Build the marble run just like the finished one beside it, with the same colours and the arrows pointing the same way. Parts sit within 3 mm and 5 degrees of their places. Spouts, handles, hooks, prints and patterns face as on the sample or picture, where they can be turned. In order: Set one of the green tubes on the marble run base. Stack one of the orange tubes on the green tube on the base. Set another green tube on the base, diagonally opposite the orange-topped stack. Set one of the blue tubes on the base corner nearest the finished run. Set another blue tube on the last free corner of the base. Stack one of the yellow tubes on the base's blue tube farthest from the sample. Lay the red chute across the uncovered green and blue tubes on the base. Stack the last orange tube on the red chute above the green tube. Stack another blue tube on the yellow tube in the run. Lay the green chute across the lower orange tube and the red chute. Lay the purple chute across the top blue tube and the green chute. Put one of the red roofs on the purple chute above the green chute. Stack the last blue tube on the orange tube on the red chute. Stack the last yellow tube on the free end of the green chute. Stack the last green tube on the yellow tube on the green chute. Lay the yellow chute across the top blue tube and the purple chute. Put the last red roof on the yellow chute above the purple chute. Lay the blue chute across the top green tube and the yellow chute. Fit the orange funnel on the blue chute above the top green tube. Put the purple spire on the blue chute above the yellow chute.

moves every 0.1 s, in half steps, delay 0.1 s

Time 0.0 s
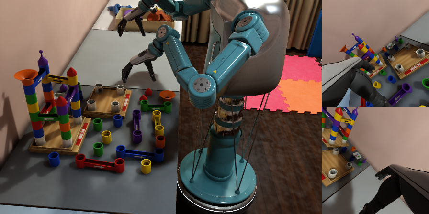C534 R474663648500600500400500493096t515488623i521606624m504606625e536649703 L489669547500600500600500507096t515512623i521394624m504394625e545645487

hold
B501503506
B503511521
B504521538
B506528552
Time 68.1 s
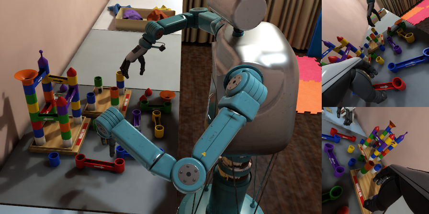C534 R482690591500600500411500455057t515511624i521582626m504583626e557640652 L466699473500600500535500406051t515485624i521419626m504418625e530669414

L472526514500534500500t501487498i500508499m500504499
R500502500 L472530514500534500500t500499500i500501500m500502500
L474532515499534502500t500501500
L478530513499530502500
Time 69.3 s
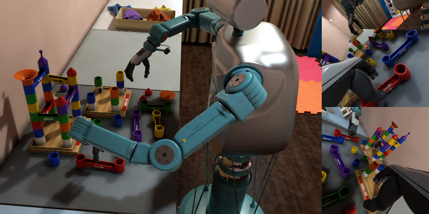C534 R486691589500600500410500455057t515511624i521582626m504583626e558640652 L456712479500600499489499401044t515483624i521423625m504423625e516668431

hold
hold
L498514499t500495500i500505500m500505500
L498526499501500498500
L500534500i500505500m500505500
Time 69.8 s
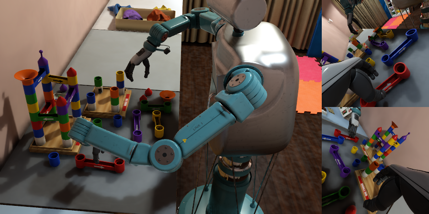C534 R486691589500600500410500455057t515511624i521582626m504583626e558640652 L456714479500600499489499401040t515481624i521425625m504426625e516668431

L499534502t500496500i500505500m500505500
L500532500i500505500m500505500
L500526500t500497500i500505500m500505500
L500520500t500496500i500505500m500505500
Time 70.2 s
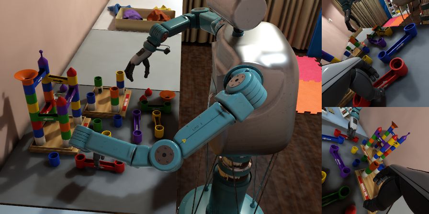C534 R486691589500600500410500455057t515511624i521582626m504583626e558640652 L456721479501600500489500401029t515476624i521432625m504432625e516670433

L500516500t500496500i500505500m500505500
L500510500t500496500i500505500m500505500
L500504500t500496500i500505500m500505500
Lt500499500i500501500m500501500
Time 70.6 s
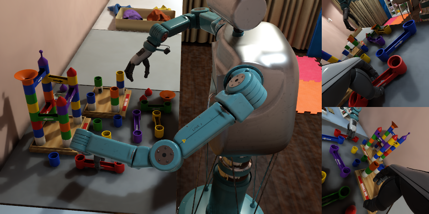C534 R486691589500600500410500455057t515511624i521582626m504583626e558640652 L456724479500600500489500401021t515474625i521437626m504438626e517671434

Lt500494499i500503499m500501499
Lt500490497i500505498m500502498
hold
Lt501490498i500507498m500504499
L500488500
L500468500
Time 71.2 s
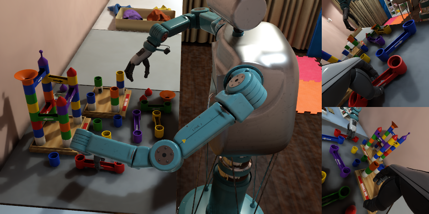C534 R486691589500600500410500455057t515511624i521582626m504583626e558640652 L456724479500600500489500401020t515473624i521438625m504437625e517671434

L501444498500498500500
L505428494500490500500
L510426487500480500500
L515436484500470500500
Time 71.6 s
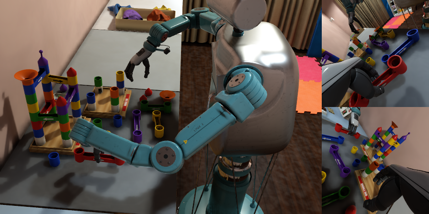C534 R486691589500600500410500455057t515511624i521582626m504583626e558640652 L457711478500600500494500400020t516473625i522438625m504438626e517668431

L516448482500464500500
L517456480501462498500
L518460479501462498500
L516464479500462500500
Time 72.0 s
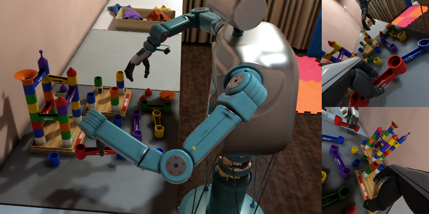C534 R486691589500600500410500455057t515511624i521582626m504583626e558640652 L460701474500600500520500402020t516473625i522438625m504438626e523668421

L514466478500462500500e530488460
L512466477502462501500
L512466477503462500500
L512468477501464498500
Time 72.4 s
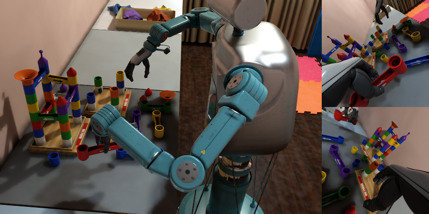C534 R486691589500600500410500455057t515511624i521582626m504583626e558640652 L463693469500600500546500411020t516473625i522438625m504438626e530666412

L514468475500464500500
L515470474500462500500
L513470472500462500500
L514470471500462500500
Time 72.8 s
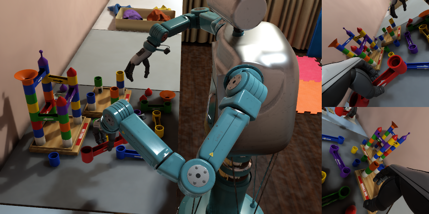C534 R486691589500600500410500455057t515511624i521582626m504583626e558640652 L466687464500600500569500427020t516473625i522438625m504438626e535663406

L517468468500462497500
L519466464500462497500
L519468464500466500500
L520472467500472500500
